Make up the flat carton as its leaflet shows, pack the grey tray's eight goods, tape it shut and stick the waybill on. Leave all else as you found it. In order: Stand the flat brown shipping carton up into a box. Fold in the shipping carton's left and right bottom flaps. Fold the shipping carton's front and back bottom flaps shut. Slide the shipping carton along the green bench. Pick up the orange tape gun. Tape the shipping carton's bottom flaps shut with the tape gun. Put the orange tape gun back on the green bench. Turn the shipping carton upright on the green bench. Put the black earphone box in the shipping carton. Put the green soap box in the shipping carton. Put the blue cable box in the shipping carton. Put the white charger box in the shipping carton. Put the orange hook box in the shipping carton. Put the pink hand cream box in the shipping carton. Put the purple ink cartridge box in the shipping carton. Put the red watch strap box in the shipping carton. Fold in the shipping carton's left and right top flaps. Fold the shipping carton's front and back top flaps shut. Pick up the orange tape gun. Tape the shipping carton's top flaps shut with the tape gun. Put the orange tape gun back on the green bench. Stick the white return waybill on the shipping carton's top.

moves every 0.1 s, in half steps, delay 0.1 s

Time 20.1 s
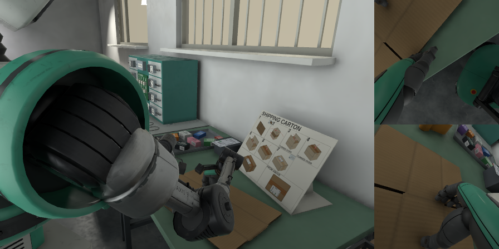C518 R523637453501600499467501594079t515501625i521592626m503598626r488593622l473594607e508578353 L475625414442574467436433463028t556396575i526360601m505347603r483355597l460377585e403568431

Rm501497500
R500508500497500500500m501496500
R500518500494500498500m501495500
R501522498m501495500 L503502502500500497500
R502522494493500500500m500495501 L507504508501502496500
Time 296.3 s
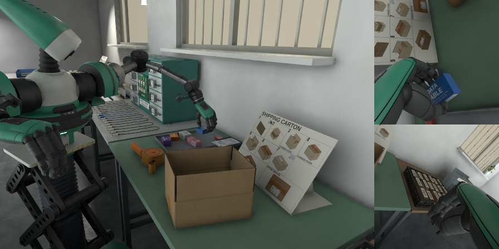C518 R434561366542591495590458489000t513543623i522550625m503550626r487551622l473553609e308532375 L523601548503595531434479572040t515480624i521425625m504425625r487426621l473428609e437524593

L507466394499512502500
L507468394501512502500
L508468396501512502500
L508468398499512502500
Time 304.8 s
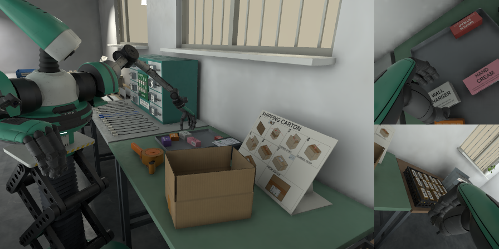C518 R434561366542591495590458489000t513543623i522550625m503550625r487551622l473553609e307532375 L502625613490598482414482452060t514490625i521415625m504415625r488414622l473415609e422518597

L498554499l500498500
L498530499l500498500
hold
L499500502
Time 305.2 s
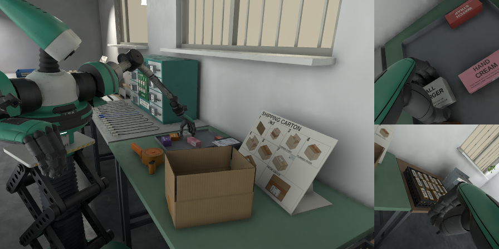C518 R434561366542591495590458489000t513543623i522550625m503550625r487551622l473553609e307532375 L502634612490598482414482452062t514491625i521415625m504415625r488414622l473412609e427523597

hold
Lt501498500i500503500m500503500r500503500l500503500
Lt501492500i500509500m500508500r500508500l500508500
Lt500499500i500501500m500501500r500506500l500506500
Lt500493499i500503500m500501499r500506500l500505500
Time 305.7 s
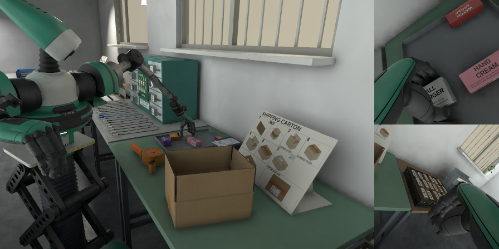C518 R434561366542591495590458489000t513543623i522550625m503550625r487551622l473553609e307532375 L502634613490598482414482451052t515487625i521420625m504420625r488419622l473418609e428523597

Lt500486498i500507499m500503499r500505500l500504500
Lt501482497i500510499m500506499
Lt501485498
L500498500500502500500t501484498i499511499m500505500r500503499l500503500
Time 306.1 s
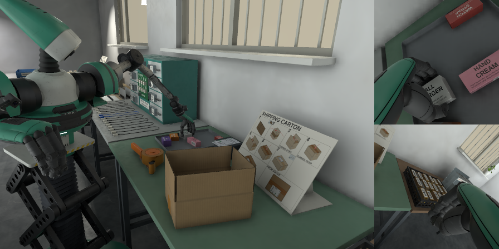C518 R434561366542591495590458489000t513543623i522550625m503550625r487551622l473553609e307532375 L502634613490598482414482451047t515483624i521421625m504421625r488423622l473422609e428523597

Lr500504499
hold
Lt500484497
hold
L500500500
hold
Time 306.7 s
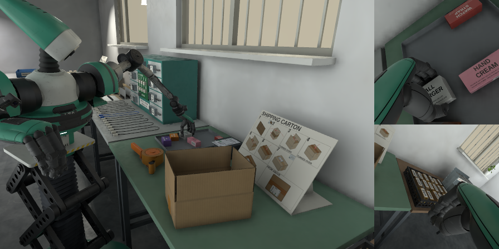C518 R434561366542591495590458489000t513543623i522550625m503550625r487551622l473553609e307532375 L502634613490598482414482452046t516483624i520422625m504422625r488423622l473425609e427523597

L500494500
L500460500
L501424496
L501410475500508500500
L499420450500516500500
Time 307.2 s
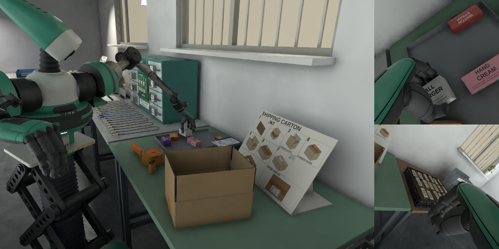C518 R434561366542591495590458489000t513543623i522550625m503550625r487551622l473553609e307532375 L502626613490598482414482452046t516483624i520422625m504422625r488424622l473425609e423519597

L501444421498526501500
L505466402497532503500
L505474391497536503500
L504476391498536501500
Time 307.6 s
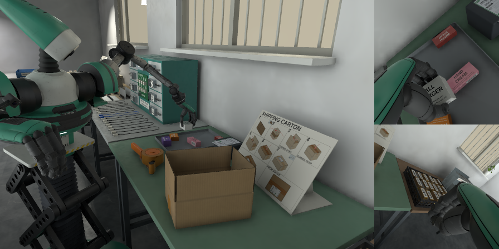C518 R434561366542591495590458489000t513543623i522550625m503550625r487551622l473553609e307532375 L502613597486598484407482468046t516483624i520422625m504422625r488424622l473425609e417513595

L504474391498536501500
L504472391498536501500t499484497i501510499r500502500
L504472391498536501500
L504472391497534503500
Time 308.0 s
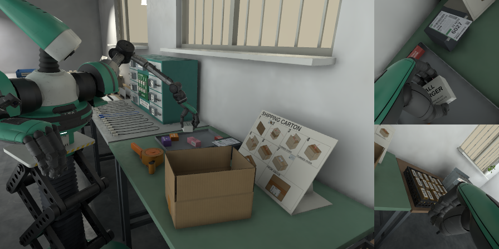C518 R434561366542591495590458489000t513543623i522550625m503550625r487551622l473553609e307532375 L503608574481597488402480494046t515483624i521422625m504422625r488423622l473425609e418512595

L503470393497534503500
L505468393498534501500
L505468393498534501500
L503468393499534504500
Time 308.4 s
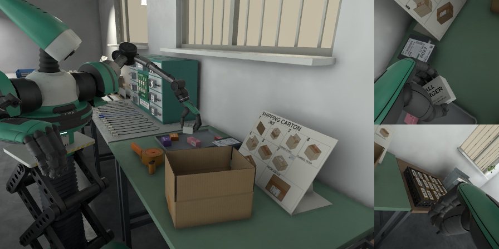C518 R434561366542591495590458489000t513543623i522550625m503550625r487551622l473553609e307532375 L503603553477597492404479516046t515483624i522422625m504422625r487423622l473425609e423515595

L503468393499534504500
L503470393498534501500
L505470393498534501500
L505468393499534502500
